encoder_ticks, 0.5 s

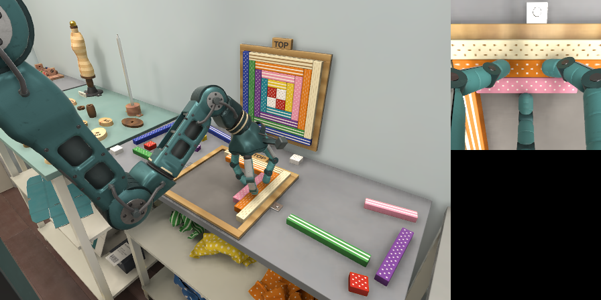R joints -21 12 117 -23 -87 -169, 484 75 36, 10 -18 -98, -99 2 -11, 42, tips 0 -29 152, 25 15 153, -26 15 153. Torso joints 609. Base. Camera 215 -421 472, 31 80 -52, 93 -38 -3
1811,2186,3376,1783,1060,122,42,0,-29,152,25,15,153,-26,15,153,609,0,0,2048

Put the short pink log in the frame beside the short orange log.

1797,2191,3386,1774,1041,126,40,0,-29,152,25,15,153,-25,14,152,609,0,0,2048
